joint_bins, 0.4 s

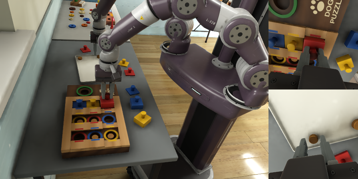R joints 59 36 32 80 0 33 -131, 279 -555 35, 0 1 -100, 95 -32 -1, 33. L joints -42 43 17 74 -5 47 -63, 423 -125 90, 2 6 -100, -95 32 0, 20. Torso joints 640. Base. Camera 701 445 603, -46 -65 -60, -86 50 12

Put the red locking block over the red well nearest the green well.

128 132 129 126 128 125 128 88 134 125 132 134 142 116 112 28 128 128 128 128
